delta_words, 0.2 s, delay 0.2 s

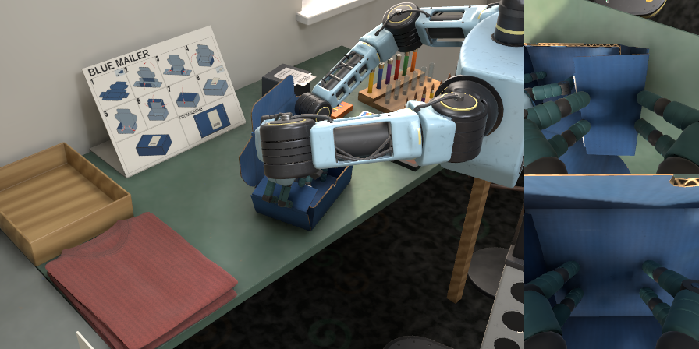R 122 993 1356, 0 100 0, -49 0 -87, 69, tips 19 -44 129, 19 42 129, -19 43 128, -19 -43 128. L 65 922 1224, 14 95 26, -48 30 -83, 46, tips 19 33 116, 19 -29 113, -19 -32 115, -19 34 117. Base. Camera 1807, 0 58 82, 100 0 0

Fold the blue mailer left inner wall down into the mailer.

R down 12 away 2 tipaway 0 open 1t500501501i500501501m500501501r500501501 L down 6 away 1 tipaway 0 close 23t500489496i500512495m500514495r500485495 B500500500
